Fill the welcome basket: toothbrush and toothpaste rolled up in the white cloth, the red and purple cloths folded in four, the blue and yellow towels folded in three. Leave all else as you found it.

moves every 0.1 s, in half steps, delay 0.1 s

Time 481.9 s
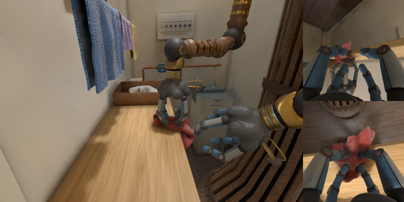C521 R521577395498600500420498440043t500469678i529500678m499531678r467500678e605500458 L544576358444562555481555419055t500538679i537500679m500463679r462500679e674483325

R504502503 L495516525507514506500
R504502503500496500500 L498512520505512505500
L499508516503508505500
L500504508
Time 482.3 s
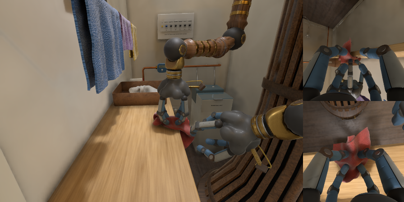C521 R521577395498600500422499437043t500469679i529500678m499531678r467500678e605500458 L543580364447556563470558424055t500538679i537500679m500463679r462500679e669486324

L502500502
hold
hold
hold
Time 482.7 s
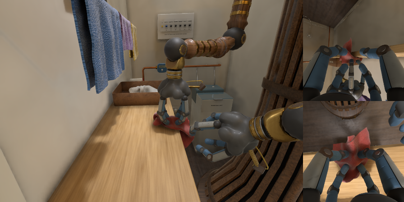C521 R521577395498600500422498437043t500469679i529500678m499531678r467500678e605500458 L543580364447556564470558424055t500538679i537500679m500463679r462500679e669486324

R502502502500506500500 L505498497
R502502502500512500500 L510498492
R502500502498518500500 L513496488502500498500
R500500502498522500500 L513496484
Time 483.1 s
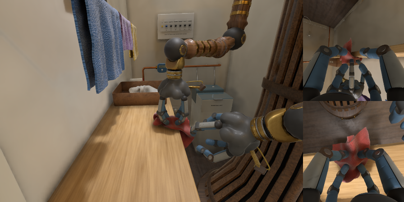C521 R521577395498600500419498442043t500468679i529500678m500531678r467500678e605500458 L544580362447556564470558424055t500538679i537500679m500463679r462500679e670485324

R500502502500524500500 L514496482
R500502502500526500500 L514494480
R500500502500528500500 L512492480
R499500504498528500500 L512494482
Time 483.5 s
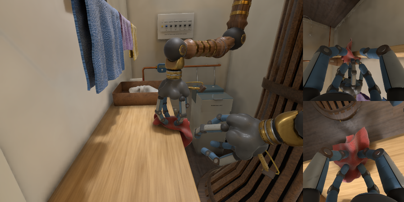C521 R520578395498600500409498458043t500468679i529500678m501531678r467500678e604500458 L547579358447556564471559425055t500538679i537500679m500463679r462500679e672484323

R499500504498528500500 L512494482
R502500502500528500500 L510494480502502500500
R502502502500528500500 L509492477
R500502502500528500500 L508492479502502502500
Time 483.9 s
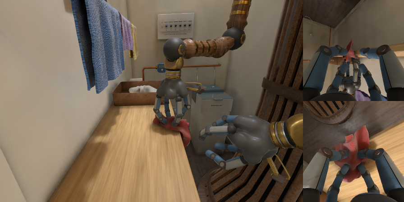C521 R520578395498600500402498481043t500468679i530500678m501531678r467500678e604500458 L549578352448555565470560426055t500538679i537500679m500463679r462500679e672483322

R500500502498528500500 L508492479502504502500
R502500502498526500500 L508494481504504503500
R502500502500520500500 L505494485
R502500502500514500500 L504496489
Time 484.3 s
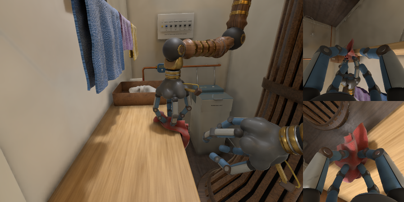C521 R520578395498600500400498498043t500468679i530499678m501531678r467500678e604500458 L550577348448553567467560427055t500538679i537500679m500463679r462500679e672483321

R502500502500508500500 L503496495500502500500
hold
hold
L502500502
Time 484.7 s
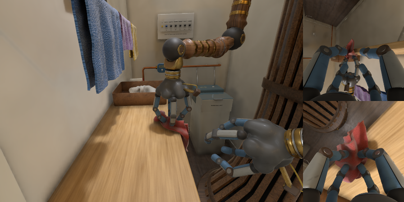C521 R520577395498600500400498503043t500468679i530499678m501531678r467500678e604500458 L551576347449553568467561428055t500538679i537500679m500463679r462500679e672483320

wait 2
L502500502505496495500t500499500r501500500
L501502504510490490500
L501504506513488486500
R504500503 L503504507513488484500
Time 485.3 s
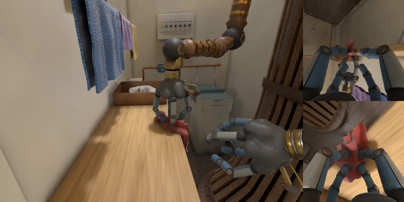C521 R520577395498600500400498503043t500468679i530499678m501531678r467500678e604500458 L550577347449552568475567430054t500537679i537500679m500463679r463500679e671484321

L503504505516488483500t500499500i499500500m500501500r501500500
L501506506516486481500
R504502501 L498506508518484479500
L500506508518484479500e493504496
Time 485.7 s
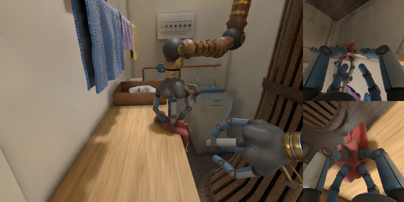C521 R520577395498600500400498503043t500468679i530500679m501531678r467500678e604500458 L551578348449551569491577436053t500536679i536500679m500464679r464500679e670484322

L500508508520484480500
R504500503 L501508506521484478500t500499500
L500506508521484476500i499500500
R504500501 L502508509521484476500
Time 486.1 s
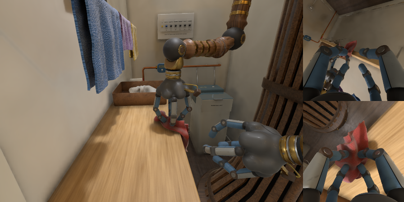C521 R520578395498600500400498503043t500468679i530500679m501531678r467500678e604500458 L550580350449549571516586452052t500535679i536500679m500464679r464500679e668486322

R504500501 L500510510523484476500
L498508510523484476500
R504500503 L498508510523484476500
R506500501 L500510510521486478500
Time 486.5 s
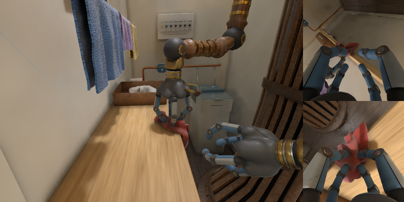C521 R520577395498600500400498503043t500468679i530500679m500531678r467500678e604500458 L550582352449545573537588471052t500535679i535500679m500464679r464500679e666487323

L500510510521486478500m500501500r501500500
L500508510523486478500
R504500503 L500510510521488478500m500501500r501500500
L498510510520490480500e483506494
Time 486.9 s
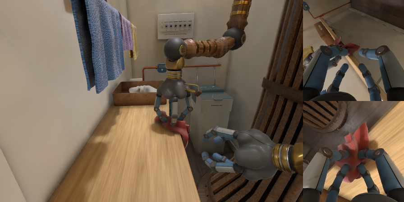C521 R521577395498600500400498503043t500468679i530500679m500531678r467500678e605500458 L549585354449542575555583491051t500535679i535500679m500465679r465500679e663489324

R504502503 L498510510520490482500
R504502501 L500510510518492481500
R506500501 L500508510516492483500t500496498i496500498m500505498r505500498
L500508510515492485500t500499500i499500500m500501500r501500500
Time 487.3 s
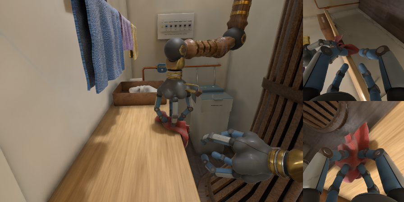C521 R521578395498600500400498503043t500468679i530500679m500531678r467500678e605500458 L549587356449539577565576505050t500535679i535500679m500465679r465500679e659490324

L498508510515494489500t500498499i497500499m500503499r503500499
L498508510512496490500t500501501i501500501m500499501r499500501
R504500501 L498508510512498492500t500499499i498500499m500502499r502500499
L498508510509498494500t500496499i494500498m500506498r506500498
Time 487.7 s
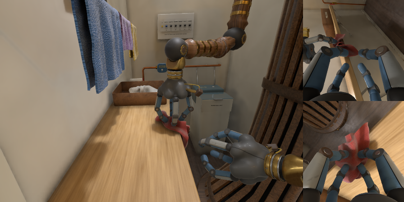C521 R522578395498600500400498503043t500468679i530500679m500531678r467500678e605500458 L548589358449535579571568516047t500533678i533500678m500467678r467500678e655492325

R505500503 L496508509509500498500t500501501i501500501m500499501r499500501
R505500503 L496508509508500500500t500501502i502500502m500498502r498500502
L496510511508502502500t500502501
R504500501 L493510513507502504500
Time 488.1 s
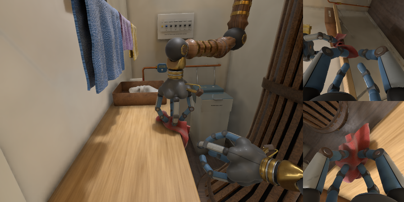C521 R522578395498600500400498503043t500468679i530500679m500531678r467500678e606500458 L547591359449530581572566521046t500533679i533500679m500468679r468500679e650494327

L491510513507502504500
R506500501 L492508511507504506500t500499500i499500500
L492508511505504505500
L492508511505502505500
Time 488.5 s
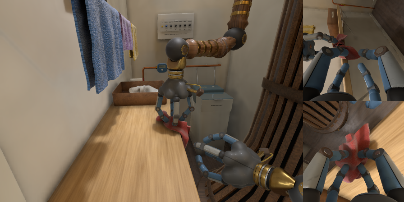C521 R523578395498600500400498503043t500468679i530500679m500531678r467500678e606500458 L545593362450523584571567523046t500533679i533500679m500467679r467500679e641497328

R504500503 L492506511505502507500
L494506511503504507500i499500500m500501500r501500500
R504500503 L496504507501504504500
L497502505502502502500
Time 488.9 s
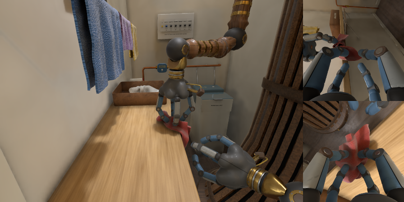C521 R523578395498600500400498503043t500468679i530500679m500531678r467500678e606500459 L543594364451518586568570524045t500532679i532500679m500468679r468500679e634499330

L499502504
L500500502500500502500
hold
L502498502
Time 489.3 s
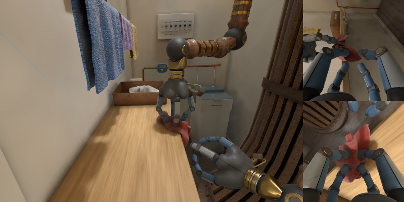C521 R523578395498600500400498503043t500468679i530500679m500531678r467500678e607500459 L543595364451517586567570524045t500532679i532500679m500468679r468500679e633499331

hold
R502500500500496500500 L504500503500496500500
R502500500500490500500 L505500503500492500500
R502500502500486500500 L505502503500490500500
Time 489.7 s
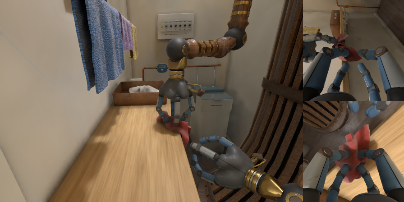C521 R523578395498600500400498499043t500468679i530500679m500531678r467500678e606500459 L543595364449517584566570526045t500532679i532500679m500468679r468500679e635499331

R502500502500482500500 L507504504500486500500
R500500502500480500500 L507504504502484500500
R500500502500480500500 L507502504502484502500
R500500502500480500500 L507504504502484502500
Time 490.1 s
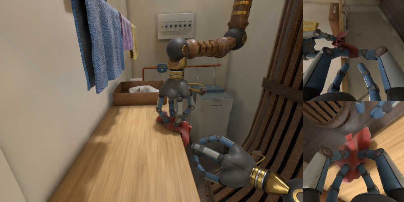C521 R523578395498600500401498485043t500468679i530500679m500531678r467500678e606500458 L543596365440516578563570534044t500532679i532500679m500468679r468500679e639498333

R500500502500480500500 L507504504504486501500
R500500502500484500500 L505502503502488500500
R500500500500490500500 L505500503502492500500
L504500503
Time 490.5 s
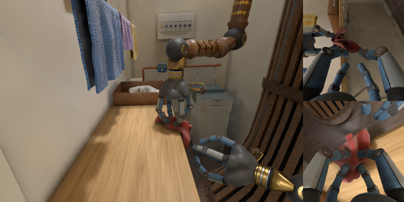C521 R522578395498600500404498473043t500468679i530500679m500531678r467500678e606500458 L544596365433514573559570541044t500532679i532500679m500468679r468500679e642498335

R502500502500498500500 L502500502500498500500
hold
hold
R502500500
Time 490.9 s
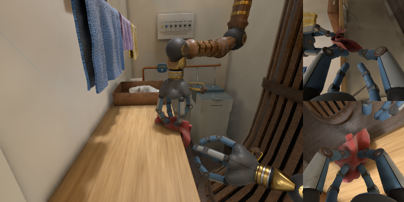C521 R522578395498600500404498472043t500468679i530500679m500531678r467500678e606500458 L544597365432514572559570541044t500532679i532500679m500468679r468500679e642498335

hold
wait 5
L497502504496502507500t500499500m500501500r501500500
L493506507491504513500i499500499m500502499r502500499
L487508512491506516500i499500500m500501500r501500500
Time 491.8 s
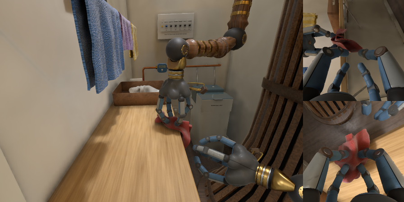C521 R522578395498600500404498472043t500468679i530500679m500531678r467500678e606500458 L544597365432513572556573539044t500531679i532500679m500468679r468500679e639498336

L487508514488508518500t500499500i499500500m500501500r501500500
L485508515488508518500
L487510516488506518500
L485508515491504514500
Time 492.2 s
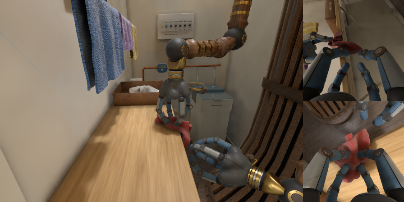C521 R522578395498600500404498472043t500468679i530500679m500531678r467500678e606500458 L541599368435510575548583530041t500530679i531500679m500470679r470500679e629500337

L484506517494504509500m500501500r501500500
L486504520497504505500t500496499i495500498m500505498r505500498
L484504519t500499500i499500500m500501500r501500500
L483502523502500502500t500497498i496500498m500504498r504500498
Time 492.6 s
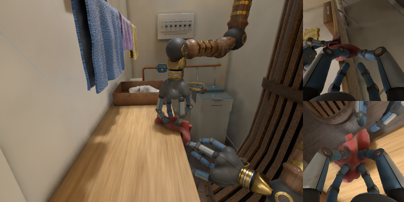C521 R522578395498600500404498472043t500468679i530500679m500531678r467500678e606500458 L537601372436508576542587526036t500528678i528500678m500472678r472500678e621501339

L483502525t500500501i500500501m500499501r499500501
L483502523t500498499i497500499m500503499r503500499
L486500520t500500501i501500501m500499501r499500501
L491500516
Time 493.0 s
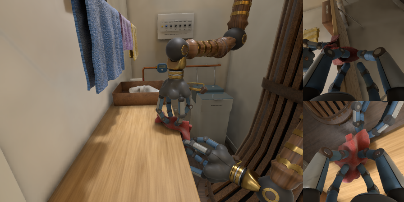C521 R522578395498600500404498472043t500468679i530500679m500531678r467500678e606500458 L533601377436507576541587527034t500527678i527500678m500473678r473500678e616501340

L492500511t500499501i499500501m500501501r501500501
Lt500499499i498500499m499502499r502500499
L493498503t500494497i491500496m498507497r509500496
L495500503500500498500t500492497i489500495m498510496r511500495
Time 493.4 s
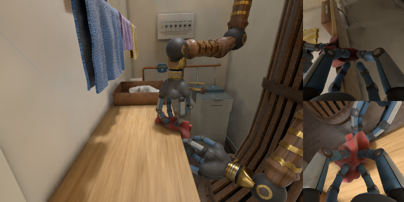C521 R522578395498600500404498472043t500468679i530500679m500531678r467500678e606500458 L532601378435507576541587527028t500525678i524500677m502477677r476500677e615501340

L496500501t500490496i486500494m498512495r514500494
Li490500495m499510495r511500495
L500498500t500495497i492500496m500508496r508500496
Lt500496498
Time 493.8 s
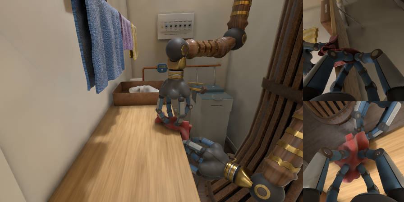C521 R522578395498600500404498472043t500468679i530500679m500531678r467500678e606500458 L531602379436507576542587527010t500516674i514501673m499487673r486499673e614501340

Li495498498
Lt500497499
Lt500497499i495498498
Li494498497m502506497r506501497
Lt500496498r507501497
L500498500
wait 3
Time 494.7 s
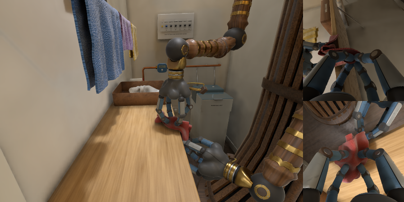C521 R522578395498600500404498472043t500468679i530500679m500531678r467500678e606500458 L531602378436507576542587527009t500516675i513502673m498487673r487499674e614501340

hold
L500498502
hold
Li494498497
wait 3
L505498495496498501500
L507492493490496500500e563498482
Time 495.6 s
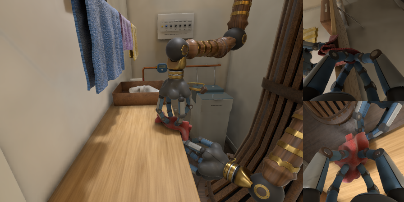C521 R522578395498600500404498472043t500468679i530500679m500531678r467500678e606500458 L530601378435508576542587527009t500516675i513502673m498487673r487499674e616501340

L514488493486494499500e591494474
L517480495486492499500e597490475
L519476496484492499500
L517476495480492500500
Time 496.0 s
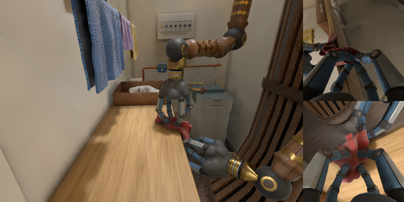C521 R522578395498600500404498472043t500468679i530500679m500531678r467500678e606500458 L532599376432516572541589520009t500516675i513502673m498487673r487499674e637499335

L515474495478490500500
L515472495478492500500
L515472495475494501500
L513474495475494503500t500496498m502506497
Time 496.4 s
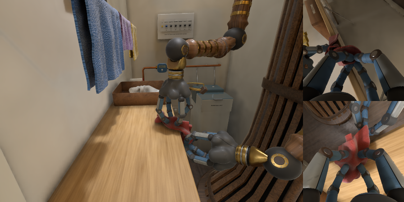C521 R522578395498600500404498472043t500468679i530500679m500531678r467500678e606500458 L535594374429528564541591506009t500515675i513502673m498487673r487499674e655494332

R502498502 L511474496475494503500e553476488
R501494504498500502500 L509472496475494503500
R501490506496500501500 L509470496473496503500m502507497r508501496
R502486509495498503500 L509468496471496502500t500496498i493498497
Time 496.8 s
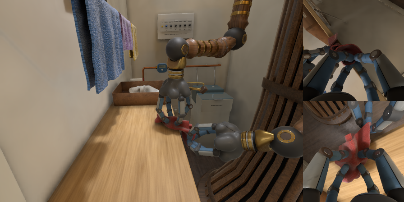C521 R522576395498600499404497472044t500468679i530500679m500531678r467500678e607500459 L537587372425540553539591487008t500515675i513502673m498488673r486499674e666488329

R502482509495498503500 L509468498471496502500
R502480509495498503500 L507468497471496502500t500495498
R502486509495500503500 L504476499479498502500
R503492507 L502484500487500502500i493498496m502507496r509501496
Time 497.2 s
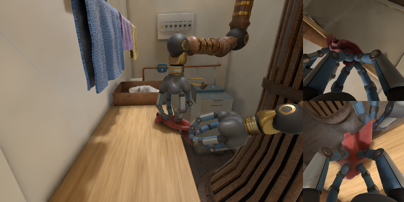C521 R522573397495600496404494471044t500468679i530500679m500531678r467500678e611501460 L538582371424548543539587470008t500515675i513502674m498488674r486499674e672483321

R501494504498500502500t500497500i505500500m500503500r498500500 L502488500492500500500t500495497i492498496r510501495
R499492504t500496500i506500500m500504500r497500500 L502486500494498501500m502508496
R501492506498498502500 L502488500494498501500e482490439
R503492507 L504488501491500502500e464488417
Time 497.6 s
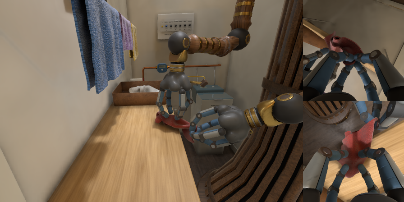C521 R522572397494600494405493471050t500465679i534500678m500534678r465500678e612501461 L539579371423551539539585465007t500515675i512502674m497488674r486499675e669481310

R503492505497500504500 L504486501489500502500e454486413
R503488507495500505500 L500474502485498501500e451484419
R504486513493500505500 L504468503481498502500e453484427
R505482517491500506500 L503464505481498502500e466486446
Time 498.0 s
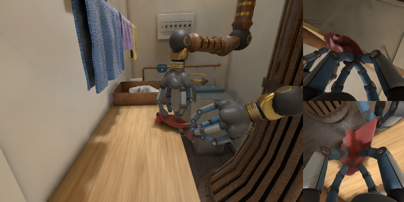C521 R522570398492599491405490471052t500464679i536500679m500535679r464500678e616501462 L539575370423553534538582457007t500515675i512502674m497488674r486499675e658478291

R510482522488500508500t500501500r501500500 L503460505481498502500
R513482525485500511500t500503499i496500499m500496499r503500499 L503456507483498503500
R516482530483502515500t500501500i499500500m500500501r501500500 L502454509483500505500
R520480533480502516500e578492530 L502452509483500503500
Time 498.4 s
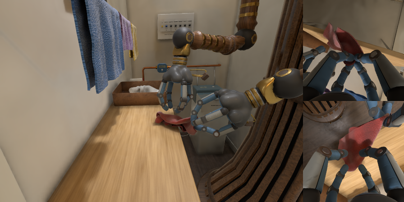C521 R524566403485597481406480472048t500466678i534500678m500534678r466500678e629501466 L539566371421556526537576447007t500515675i512502674m497488674r486499675e654475284

R523480537480502516500m500501501r498500501 L502450509485498503500
R525482540478502518500r500500501 L502450511487498504500
R527484540476504520500 L502450511487498502500
R529484540476502520500 L502450511487498502500
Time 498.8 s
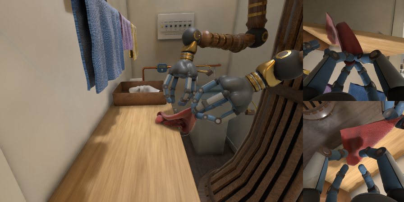C521 R528561410472590466409464479050t500465679i534500678m500535679r465500679e648497472 L539556372420557519536570439007t500515675i512502674m497488674r486499675e652474282

R531486541476502520500m500498499 L500450510487498502500
R529488538476500520500m500499499 L500450512489498502500
R527490536476500520500 L502452513491498502500
R526490534478500518500 L500454512492498500500
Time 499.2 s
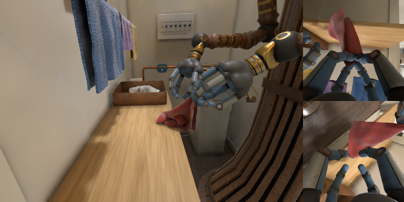C521 R534558418460577451416448487049t500465679i534500678m500534679r465500679e665490478 L539545374420558513536565433007t500515675i512502674m497488674r486499675e651475282

R524492531480500518500 L500454510494498501500
R523496527480502516500 L500456512496498501500
R524498523478502516500r501500499 L500456512496498501500
R524498523476502516500t500503499i496500499m500496499r506500498 L499454514496496501500
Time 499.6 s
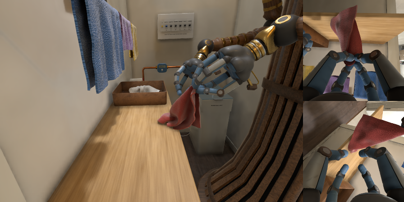C521 R539556424450563441423436497049t500465679i534500678m500534678r465500679e674484485 L539535376419558509537562431007t500515675i512502674m497488674r486499675e650476283

R526498524476502516500t500501500i499500500m500500501r501500500 L499454516495496503500
R527500526475502513500t500502499i497500499m500497499r503500499 L498452518
R525500526475504511500t500499501i501500501m500501501r498500501 L498452518497498504500
R524500523475502511500 L498454518495498503500
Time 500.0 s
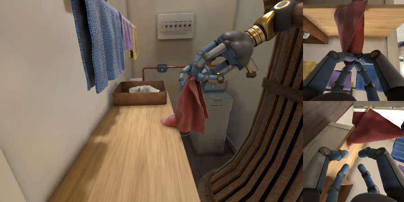C521 R545555429443546432431429510045t500467678i532500678m500532678r469500678e679479494 L539524380418557506538561430007t500515675i512502674m497488674r486499675e649479286

R525500519473500511500 L496454518497498504500
R523498517473500511500m500501500 L496456518497498504500
R521498518476498509500e498506479 L496460518497498504500
R519498516478496508500e492508488 L496462518497498504500
